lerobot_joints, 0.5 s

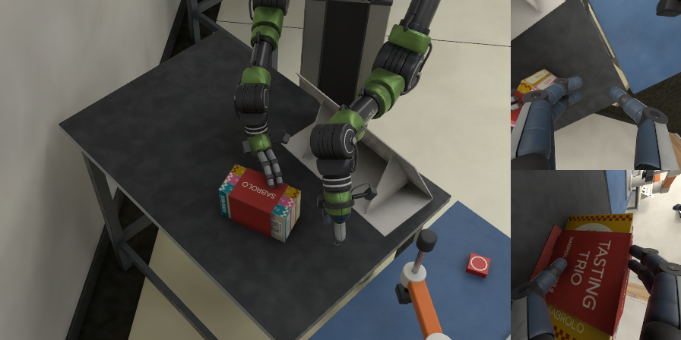R joints 2 -23 107 11 -64 -30, 458 -160 88, 81 37 -46, 41 19 89, 90, tips 0 -52 146, 12 55 146, -12 54 146. L joints -25 34 73 -26 -76 -143, 670 4 232, -2 5 -100, 97 24 -1, 39, tips 0 29 146, 12 -28 147, -12 -28 146. Torso joints 788. Base. Camera 1475 -71 1439, -62 -8 -78, -13 99 0
{"right_j1.pos": 2.0, "right_j2.pos": -22.9, "right_j3.pos": 107.3, "right_j4.pos": 11.0, "right_j5.pos": -64.1, "right_j6.pos": -29.8, "right_grip.pos": 71, "right_thumb_x.pos": 0.0, "right_thumb_y.pos": -52.3, "right_thumb_z.pos": 145.7, "right_index_x.pos": 11.5, "right_index_y.pos": 54.5, "right_index_z.pos": 146.2, "right_middle_x.pos": -11.5, "right_middle_y.pos": 54.4, "right_middle_z.pos": 146.3, "left_j1.pos": -24.9, "left_j2.pos": 33.8, "left_j3.pos": 72.8, "left_j4.pos": -26.3, "left_j5.pos": -76.5, "left_j6.pos": -142.8, "left_grip.pos": 31, "left_thumb_x.pos": 0.0, "left_thumb_y.pos": 28.6, "left_thumb_z.pos": 145.5, "left_index_x.pos": 11.5, "left_index_y.pos": -27.5, "left_index_z.pos": 146.5, "left_middle_x.pos": -11.5, "left_middle_y.pos": -27.9, "left_middle_z.pos": 146.2, "t1.pos": 788.3, "forward.pos": 0.0, "left.pos": 0.0, "turn_left.pos": 0.0}

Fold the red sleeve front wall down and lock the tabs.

{"right_j1.pos": 2.0, "right_j2.pos": -23.0, "right_j3.pos": 107.0, "right_j4.pos": 10.9, "right_j5.pos": -63.5, "right_j6.pos": -29.9, "right_grip.pos": 79, "right_thumb_x.pos": 0.0, "right_thumb_y.pos": -62.1, "right_thumb_z.pos": 144.7, "right_index_x.pos": 11.5, "right_index_y.pos": 57.8, "right_index_z.pos": 146.9, "right_middle_x.pos": -11.5, "right_middle_y.pos": 57.8, "right_middle_z.pos": 147.0, "left_j1.pos": -24.9, "left_j2.pos": 34.0, "left_j3.pos": 72.4, "left_j4.pos": -26.2, "left_j5.pos": -76.4, "left_j6.pos": -142.8, "left_grip.pos": 31, "left_thumb_x.pos": 0.0, "left_thumb_y.pos": 28.9, "left_thumb_z.pos": 145.6, "left_index_x.pos": 11.5, "left_index_y.pos": -27.7, "left_index_z.pos": 146.5, "left_middle_x.pos": -11.5, "left_middle_y.pos": -28.0, "left_middle_z.pos": 146.2, "t1.pos": 788.0, "forward.pos": 0.0, "left.pos": 0.0, "turn_left.pos": 0.0}
